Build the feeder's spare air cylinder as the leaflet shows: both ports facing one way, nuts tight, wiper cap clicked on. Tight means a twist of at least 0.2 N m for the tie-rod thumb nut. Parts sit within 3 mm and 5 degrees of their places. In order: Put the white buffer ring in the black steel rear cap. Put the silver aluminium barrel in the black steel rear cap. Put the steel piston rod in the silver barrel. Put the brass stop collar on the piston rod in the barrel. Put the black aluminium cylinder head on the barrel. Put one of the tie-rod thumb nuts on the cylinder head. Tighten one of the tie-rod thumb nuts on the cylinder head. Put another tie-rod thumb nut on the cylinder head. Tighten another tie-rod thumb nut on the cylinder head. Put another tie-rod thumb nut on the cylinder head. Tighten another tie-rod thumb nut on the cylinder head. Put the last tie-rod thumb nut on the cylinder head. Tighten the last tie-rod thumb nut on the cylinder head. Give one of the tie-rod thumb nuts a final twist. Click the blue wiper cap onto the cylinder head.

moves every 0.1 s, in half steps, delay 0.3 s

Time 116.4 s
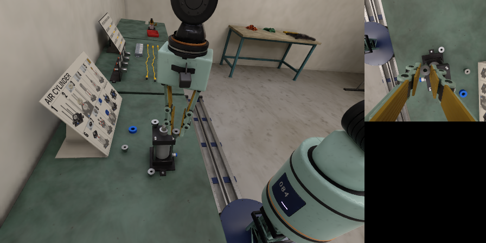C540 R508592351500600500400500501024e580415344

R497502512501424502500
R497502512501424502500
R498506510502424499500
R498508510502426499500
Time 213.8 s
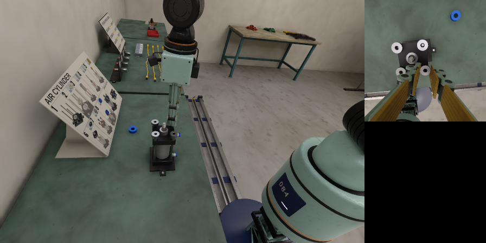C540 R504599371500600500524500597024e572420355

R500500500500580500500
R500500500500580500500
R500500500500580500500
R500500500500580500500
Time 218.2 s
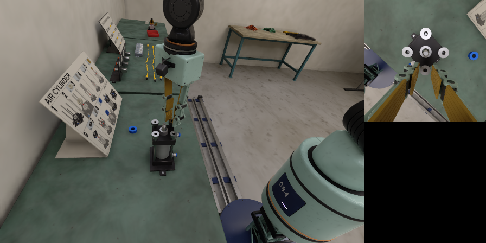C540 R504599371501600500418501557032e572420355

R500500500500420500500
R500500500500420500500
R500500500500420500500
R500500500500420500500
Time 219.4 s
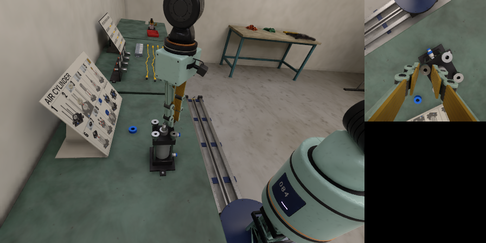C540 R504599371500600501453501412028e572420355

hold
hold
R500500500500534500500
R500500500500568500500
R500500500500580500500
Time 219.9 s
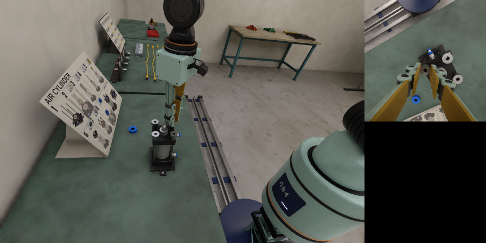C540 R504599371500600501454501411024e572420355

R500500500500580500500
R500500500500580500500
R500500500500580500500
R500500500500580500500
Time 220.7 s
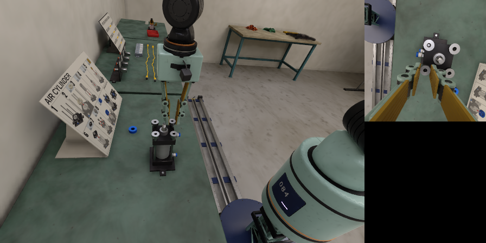C540 R504599371500600500400500500024e572420355

R500500500500580500500
R500500500500580500500
R500500500500580500500
R500500500500582500500
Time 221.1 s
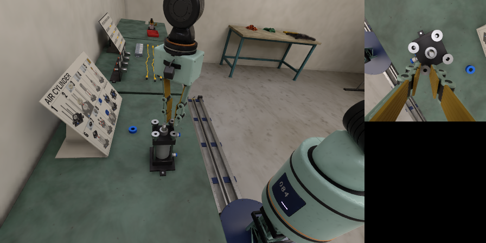C540 R504599371501600500418500557024e572420355

R500500500500582500500
R500500500500580500500
R500500500500580500500
R500500500500580500500
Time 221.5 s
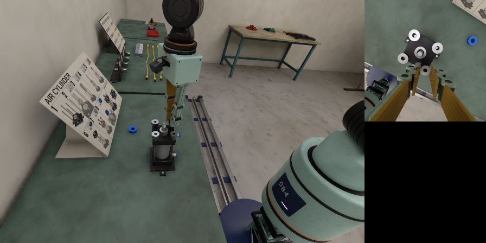C540 R504599371501600500466500594024e572420355

R500500500500580500500
R500500500500580500500
R500500500500580500500
R500500500500580500500
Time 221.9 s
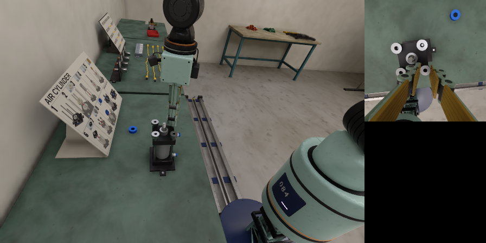C540 R504599371500600500526500597024e572420355

R500500500500580500500
R500500500500582500500
R500500500500580500500
R500500500500580500500
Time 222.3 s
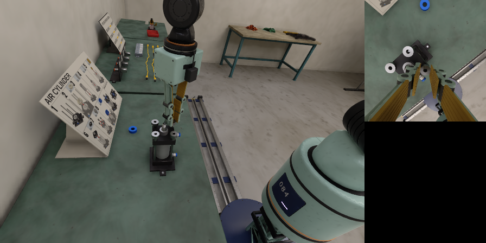C540 R504599371500600500576500565024e572420355

R500500500500580500500
R500500500500580500500
R500500500500582500500
R500500500500580500500
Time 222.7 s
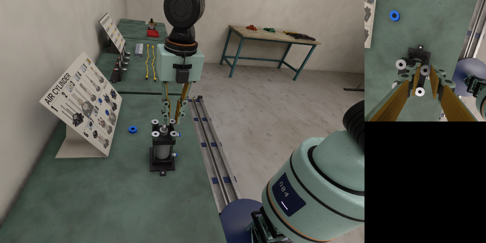C540 R504599371500600500600500509024e572420355

R500500500501580502500
R500500500500580500500
R500500500500580500500
R500500500500576500510
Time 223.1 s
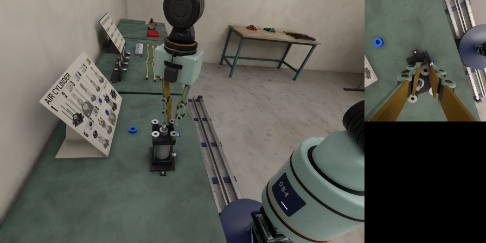C540 R504599371500600500587500451024e572420355

R500500500500550500508
R500500500500518500500
hold
R500500500500496500500
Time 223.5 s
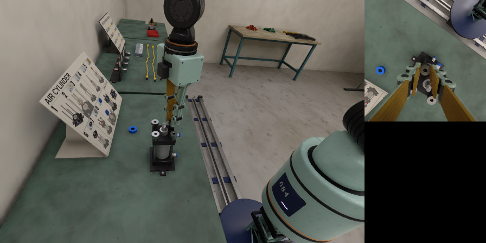C540 R504599371500600500546500411025e572420355

R500500500500470500500
R500500500500438500500
R500500500500422500500
R500500500500418500500
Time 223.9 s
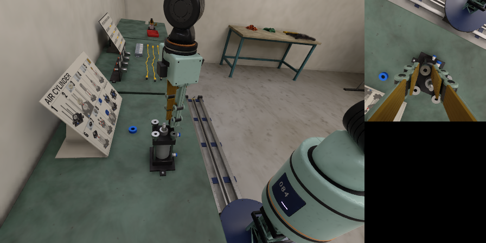C540 R504599371500600500546500411032e572420355

R500500500500418500500
R500500500500420500500
R500500500500420500500
R500500500500420500500
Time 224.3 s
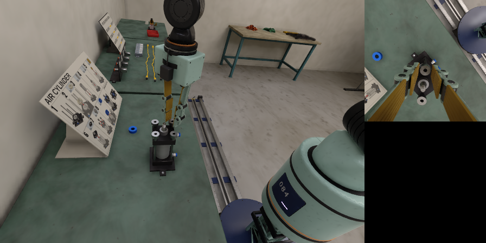C540 R504599371500600500591500458032e572420355

R500500500500420500500
R500500500500420500500
R500500500500420500500
R500500500500420500500
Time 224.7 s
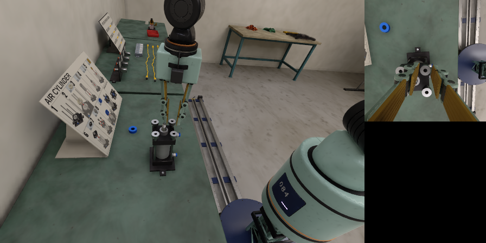C540 R504599371500600500599500510032e572420355

R500500500500420500500
R500500500500420500500
R500500500500420500500
R500500500500420500500
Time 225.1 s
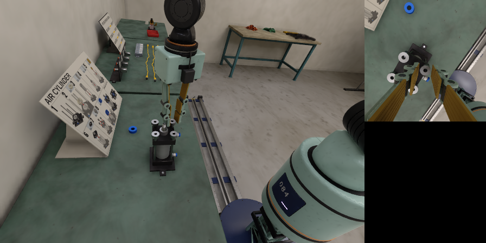C540 R504599371500600500576500565032e572420355

R500500500500420500500
R500500500500420500500
R500500500502420499500
R501500502502420499500
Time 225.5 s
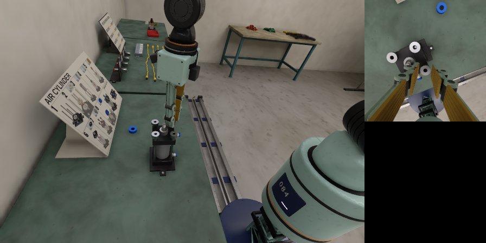C540 R504599371500600500525501597032e572420355

R500500500500420500500
R500500500500420500500
R500500500500420500500
R500500500500420500500
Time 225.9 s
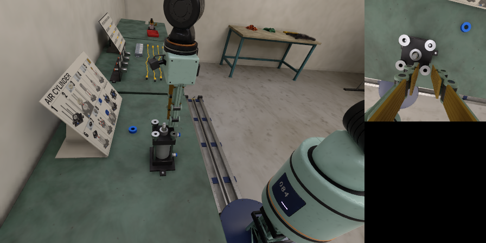C540 R504599371500600500465500594032e572420355

R500500500500420500500
R500500500500420500500
R500500500500418500500
R500500500500420500500
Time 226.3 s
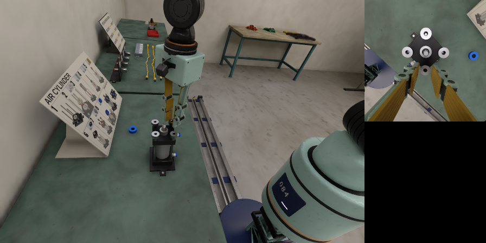C540 R504599371500600500418500557032e572420355

R500500500500420500500
R500500500500420500500
R500500500500420500500
R500500500500420500500
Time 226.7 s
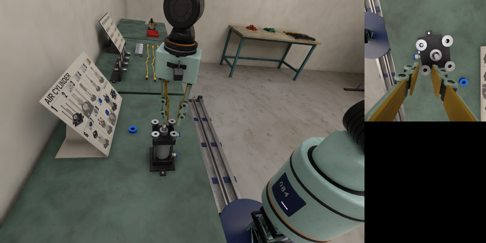C540 R504599371500600500400500499032e572420355

R500500500500420500500
R500500500500420500500
R500500500500422500483
R500500500500446500500
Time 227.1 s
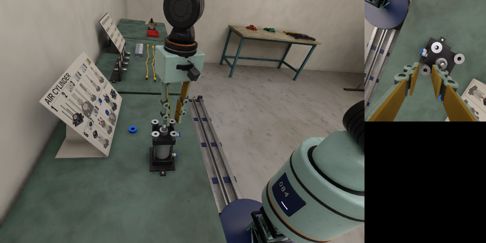C540 R504599371500600500419500442032e572420355

hold
R500500500500498500500
hold
hold
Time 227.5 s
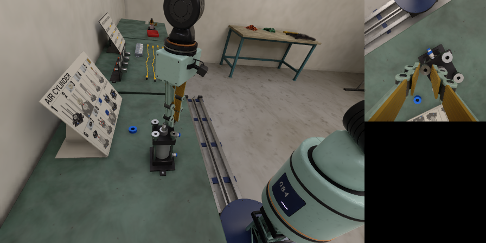C540 R504599371500600500454500411025e572420355

R500500500500534500500
R500500500500568500500
R500500500500580500500
R500500500500580500500
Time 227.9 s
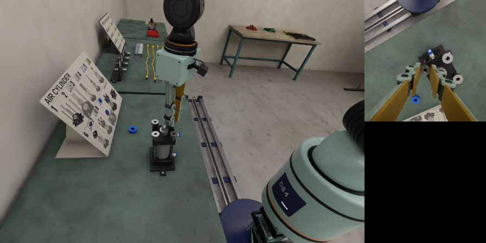C540 R504599371500600500451500413024e572420355

R500500500500580500500
R500500500500582500500
R500500500500582500500
R500500500500580500500
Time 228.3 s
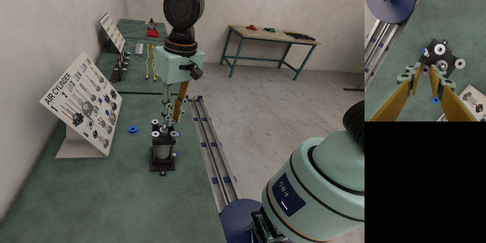C540 R504599371500600500410500456024e572420355

R500500500500580500500
R500500500500580500500
R500500500500580500500
R500500500500580500500
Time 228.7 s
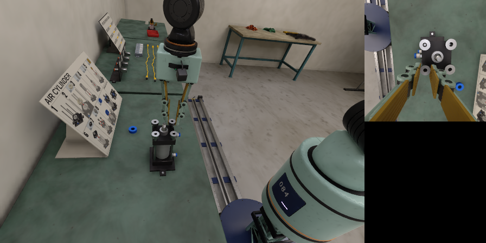C540 R504599371500600500401500515024e572420355

R500500500500580500500
R500500500500580500500
R500500500500580500500
R500500500500580500500
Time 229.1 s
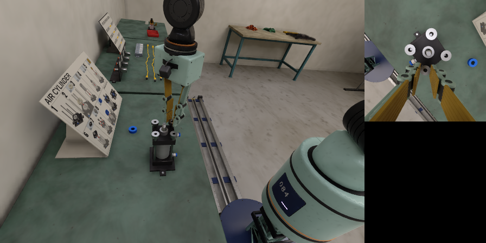C540 R504599371500600500428500569024e572420355

R500500500500580500500
R500500500500580500500
R500500500500580500500
R500500500500582500500
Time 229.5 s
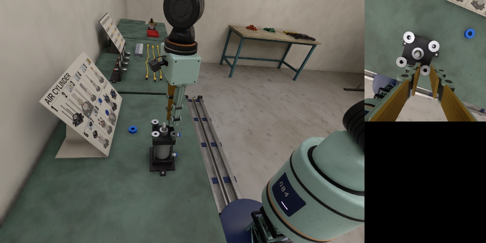C540 R504600371500600500488500599024e572420355

R500500500500580500500
R500500500500580500500
R500500500500580500500
R500500500500580500500
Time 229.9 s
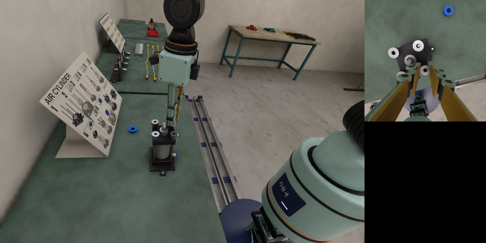C540 R504600371500600500540500592024e572420355

R500500500500580500500
R500500500500580500500
R500500500500580500500
R500500500500580500500
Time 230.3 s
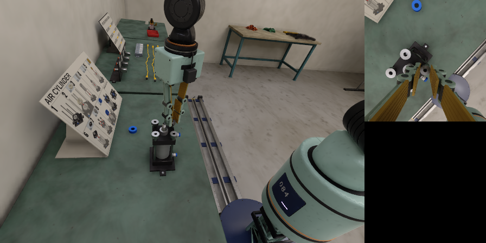C540 R504600371500600500585500552024e572420355

R500500500500582500500
R500500500500582500500
R500500500500580500500
R500500500500580500500
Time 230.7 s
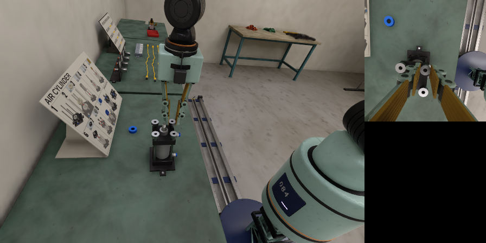C540 R504600371500600500600500494024e572420355

R500500500500580500500
R500500500500580500500
R500500500500576500510
R501500502500550500507
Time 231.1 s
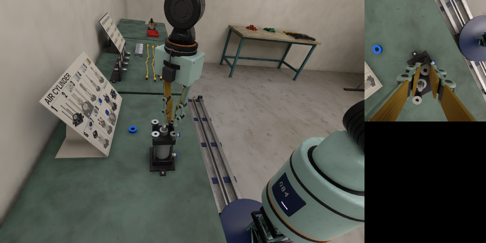C540 R504600371500600500578500438024e572420355

hold
R500500500
R499500498500496500500
R500500500500470500500
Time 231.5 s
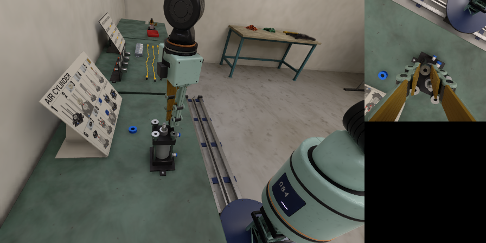C540 R504600371500600500543500410034e572420355

R500500500500438500500
R500500500500422500500
R500500500500418500500
R500500500500418500500
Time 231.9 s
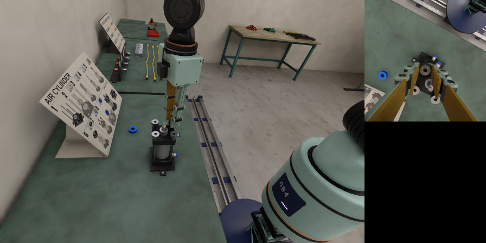C540 R504600371500600500556500417032e572420355

R500500500500420500500
R500500500500420500500
R500500500500420500500
R500500500500420500500
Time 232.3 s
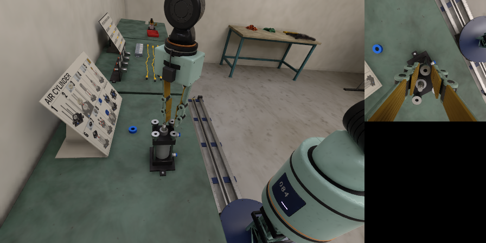C540 R504600371500600500594500465032e572420355

R500500500500420500500
R500500500499420498500
R500500500499420498500
R500502500500420500500
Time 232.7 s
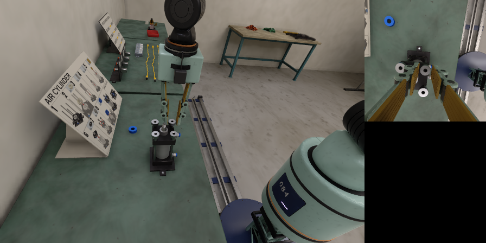C540 R504600371499600500597501525032e572420355

R500500500500420500500
R500500500500420500500
R500500500500420500500
R500500500500420500500
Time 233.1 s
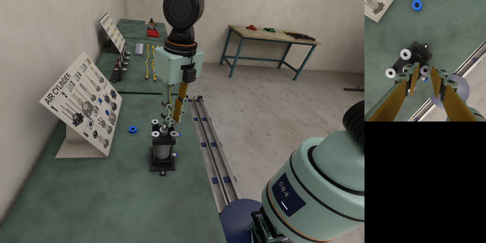C540 R504600371500600500565500576032e572420355

R500500500500418500500
R500500500500420500500
R500500500500420500500
R500500500500420500500
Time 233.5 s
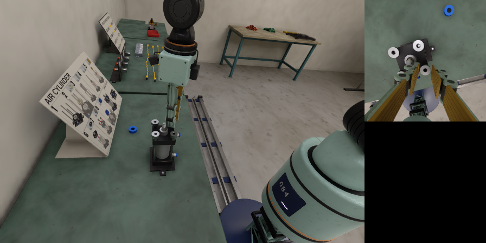C540 R504600371500600500510500600032e572420355

R500500500500420500500
R500500500500420500500
R500500500500420500500
R500500500500420500500
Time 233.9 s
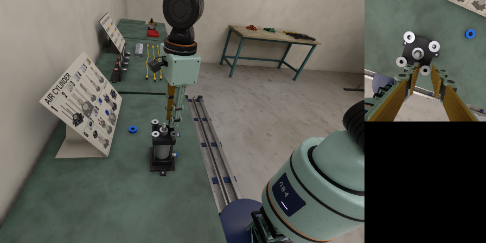C540 R504600371501600500451500587032e572420355

R500500500500420500500
R500500500500420500500
R500500500500420500500
R500500500500420500500
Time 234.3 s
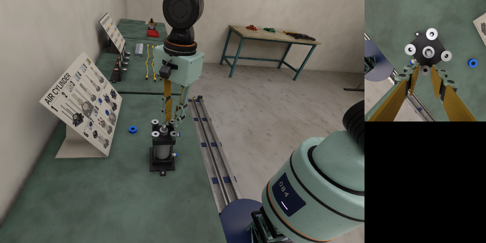C540 R504600371501600500410500543032e572420355

R500500500500420500500
R500500500500420500500
R500500500500420500500
R500500500500420500500
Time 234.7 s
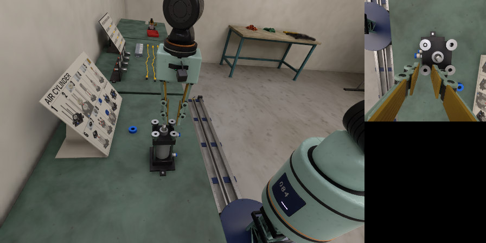C540 R504600371500600500403501477032e572420355

R500500500500420500500
R500500500500422500484
R500500500500446500500
hold
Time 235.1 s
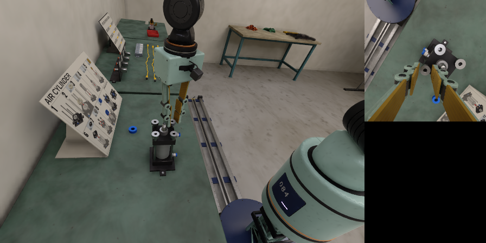C540 R504600371500600501428501430032e572420355

hold
R500500500500500500500
hold
hold
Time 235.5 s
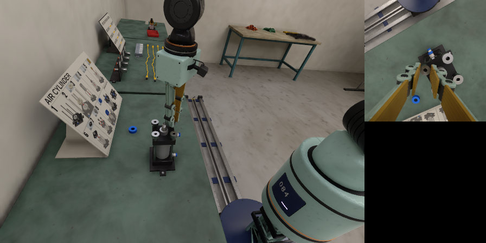C540 R504600371500600501454501411025e572420355

hold
R500500500500534500500
R500500500500568500500
R500500500500582500500
R500500500500582500500
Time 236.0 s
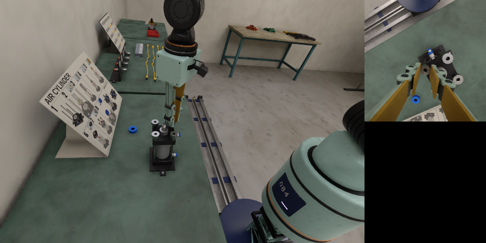C540 R504600371500600501451501413025e572420355

R500500500500580500500
R500500500500580500500
R500500500500580500500
R500500500500580500500
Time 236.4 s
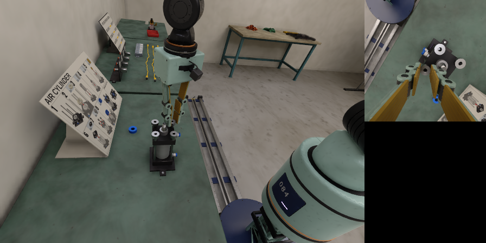C540 R504600371500600501410501456025e572420355

R500500500500580500500
R500500500500580500500
R500500500500580500500
R500500500500580500500
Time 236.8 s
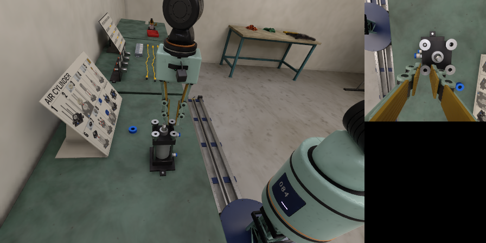C540 R504600371501600500401501515025e572420355

R500500500500580500500
R500500500501580502500
R500500500501580502500
R500500500500582500500
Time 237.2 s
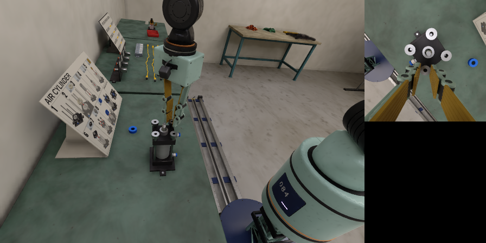C540 R504600371501600500428501569025e572420355

R500500500500580500500
R500500500500580500500
R500500500500580500500
R500500500500580500500
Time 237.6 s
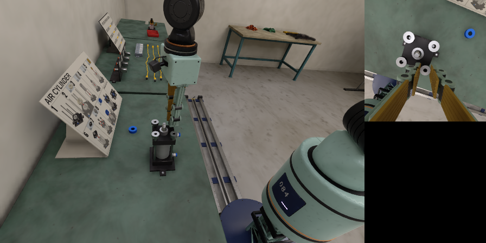C540 R504600371500600500481500598025e572420355

R500500500500580500500
R500500500500580500500
R500500500500580500500
R500500500500580500500
